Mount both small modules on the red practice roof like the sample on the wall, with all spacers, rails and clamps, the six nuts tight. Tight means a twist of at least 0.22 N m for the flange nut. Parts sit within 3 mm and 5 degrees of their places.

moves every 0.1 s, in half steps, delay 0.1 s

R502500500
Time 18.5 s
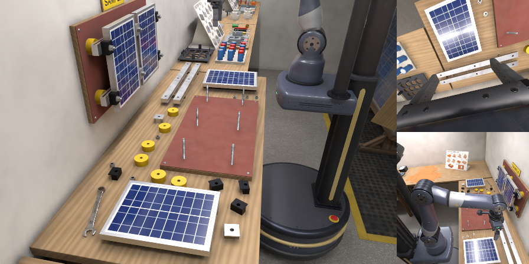C531 R523580611501600500480500402110e601501588

B500503500
B499510500
B498520500
B498530500
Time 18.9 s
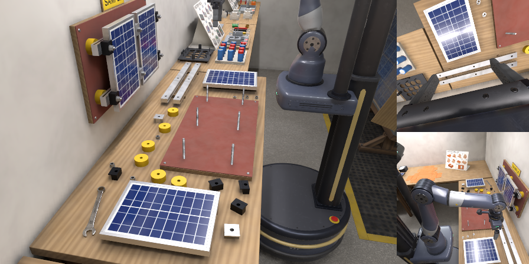C531 R523580607501600500480500402110e601501583

R500498496 B497539500
B496548500
B496554500
B496560500
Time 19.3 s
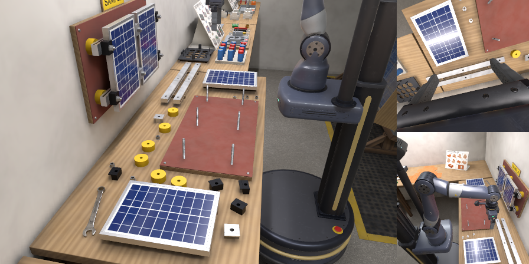C531 R520580583501600500480500402110e599501563

B495563500
B494567500
B494568500
B495566501
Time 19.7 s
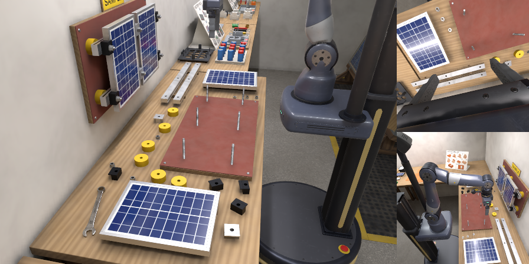C531 R516580554501600500480500402110e595501535

B495564501
B496561500
B496556500
B496550500
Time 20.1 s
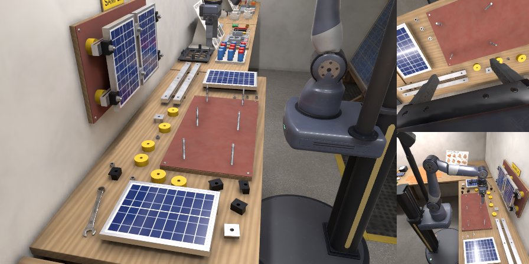C531 R513580530501600500480500402110e592501508

B496542500
B497534500
B499524500
B499514500
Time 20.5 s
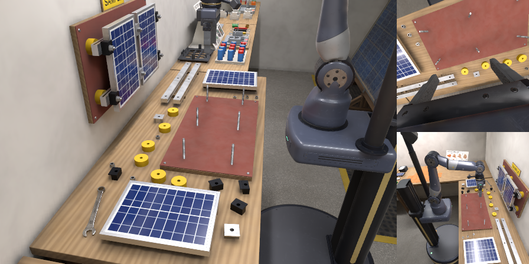C531 R512580515501600500480500402110e590501493

hold
hold
hold
hold
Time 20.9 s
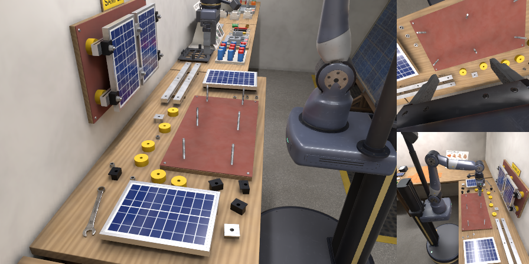C531 R512580515501600500480500402110e590501491

hold
hold
hold
E488499
E465498
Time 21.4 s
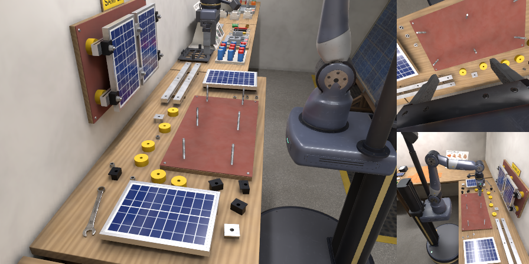C531 R512580514501600500480500402110e590501491

E441496
E432495
E445496
hold
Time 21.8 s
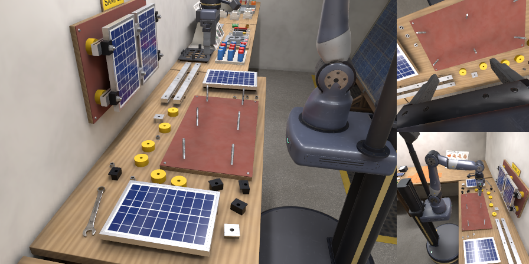C531 R512580514501600500480500402110e590501491

hold
hold
hold
hold
hold
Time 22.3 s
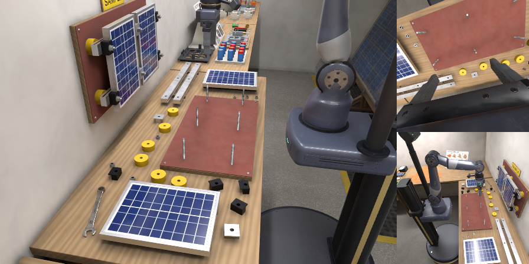C531 R512580514501600500480500402110e590501491

R500498500500500500460
R500494498500500500460
R497494495500500500460
R486508487500498500461
R475530475500496500500
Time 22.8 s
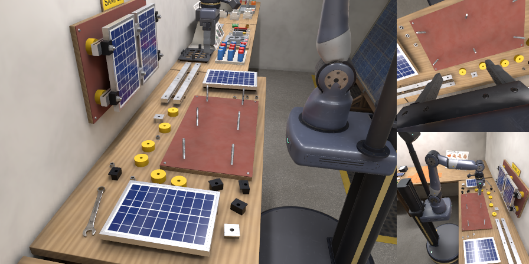C531 R511580513501600500480500402083e589502491

R459552461500496500500
R446568449500494500500
R439580443500494500500
R435586438499494502500
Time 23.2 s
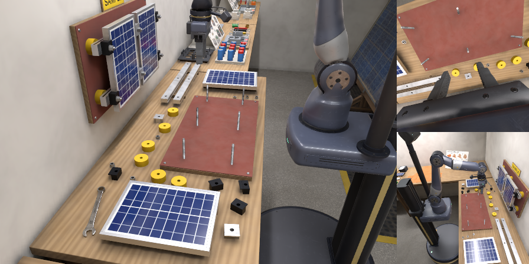C531 R501592504501600500484501401058e576505491

R435586436499492502500
R435586436499492502500
R433584438500494502500
R433586438500494502500
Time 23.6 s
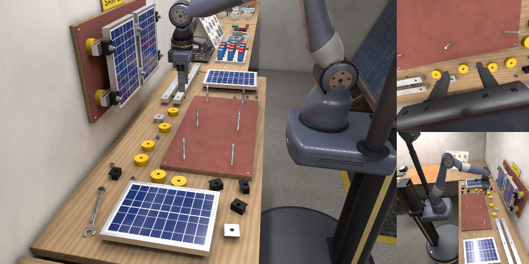C531 R486611490501600500489500401058e558514487

R433586436498492500500
R435582438498492500500
R443574444499494502500
R451564452499494502500
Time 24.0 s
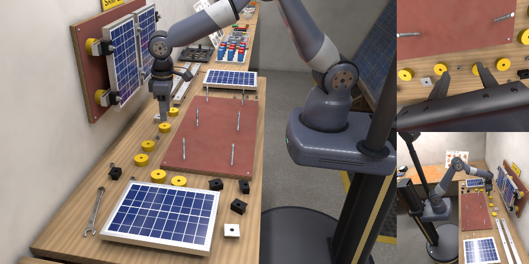C531 R471630477501600500495500400058e542529480

R468544469
R481526482500498502500
R492508494
hold
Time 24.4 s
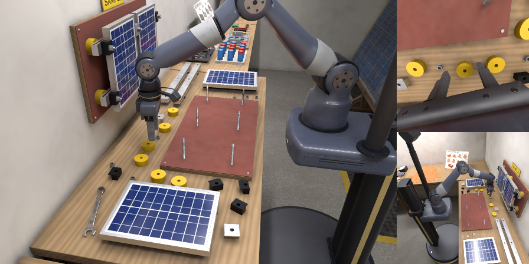C531 R465639470500600500497500400058e536536478

hold
R502498501
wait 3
R505496503
hold
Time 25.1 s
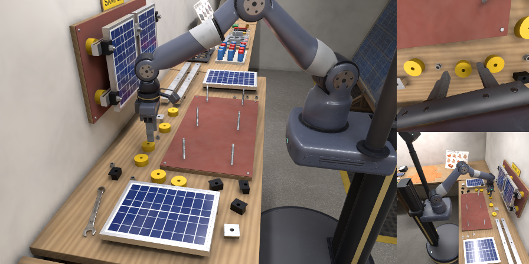C531 R465639470500600500497500400058e537536478

hold
hold
R497504503
R490514502
R484528504
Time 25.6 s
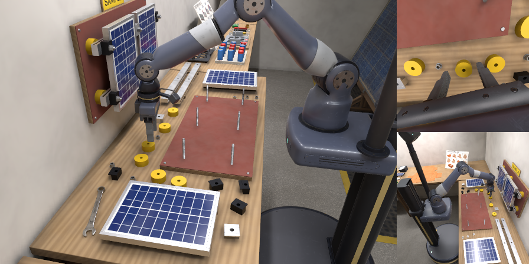C531 R463641471500600500497500400058e535537478

R481536507
R485538506
R495538503
R500530502
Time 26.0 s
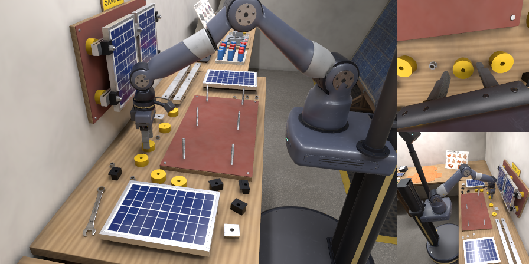C531 R460649471500600500497500400058e531544478

R502520501
hold
hold
hold
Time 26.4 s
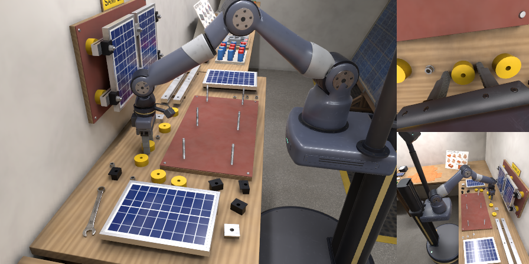C531 R460652471500600500497500400058e530545478

R500498502500500500477
hold
hold
hold
R502498500
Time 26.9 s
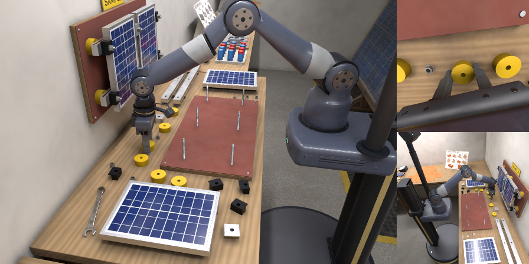C531 R460652471500600500497500400041e530545478

hold
R504494501
R509484504
R523474509
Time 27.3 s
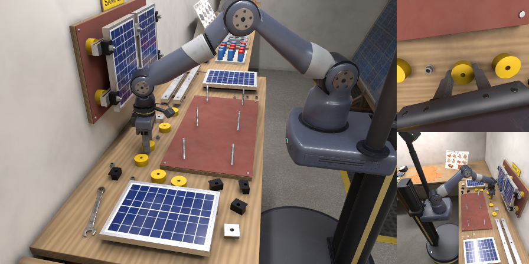C531 R461651471500600500497500400041e531544478

R545470514
R569462522
R590452529
R601444535
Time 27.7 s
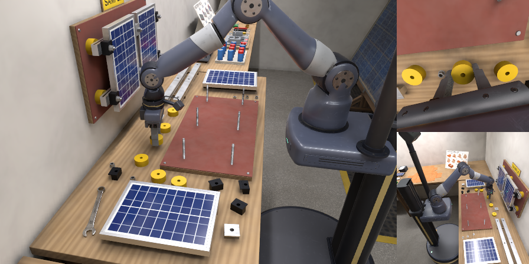C531 R472644475500600500497500400041e541530480

R610442535
R610444535
R610444535
R610442537
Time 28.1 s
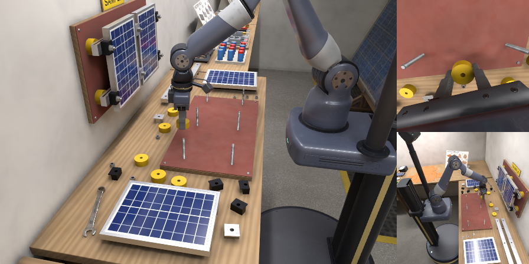C531 R495632482499600500497500400041e560513484

R610442535
R608444535
R608444535
R603446532
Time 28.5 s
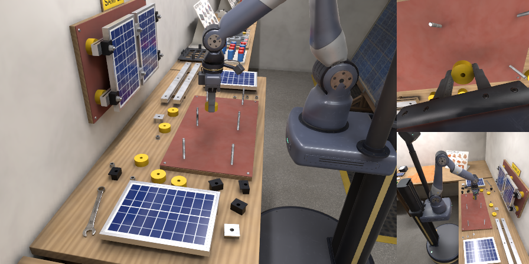C531 R522618490499600500497500400041e585502487

R592452531
R570464524
R547474515
R525484508
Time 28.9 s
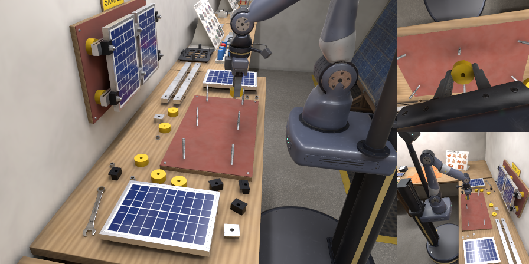C531 R537610495500600500497500400041e604499487

R507494504
hold
hold
hold
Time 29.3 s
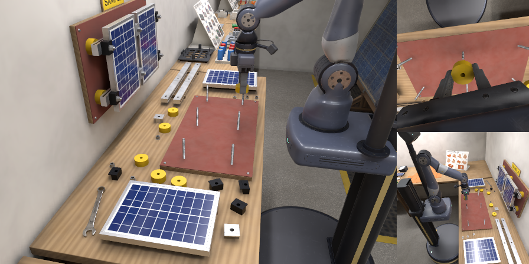C531 R539609495500600500497500400041e605499487

hold
R498500500
hold
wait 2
R500510502
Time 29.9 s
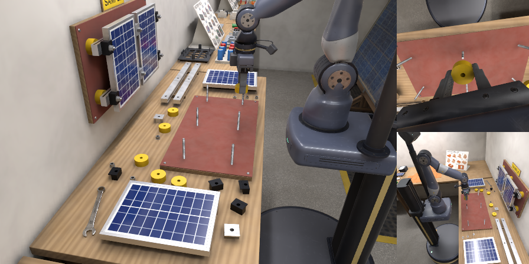C531 R538609495500600500497500400041e605499487

R500526502
R500548500
R498564500
R498564500
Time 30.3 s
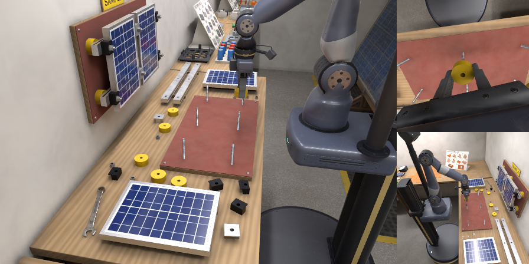C531 R538617495500600500497500400041e597500488

R500556502
R500540502
R502526501
R502520500
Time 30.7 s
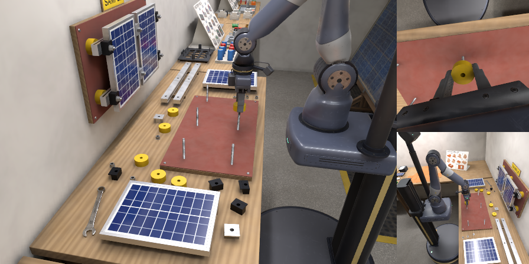C531 R538628496500600500497500400041e588502489

R500522500
R500536500
R500550502
R500558502
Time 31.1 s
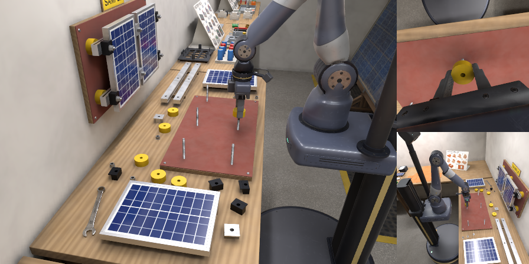C531 R538635495500600500497500400041e579504490

R500556500
R500544500
R500530500
R500514502
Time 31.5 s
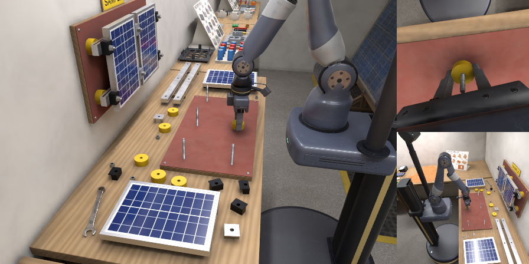C531 R538646495500600500497500400041e568509491

hold
hold
R500500500500500500517
hold
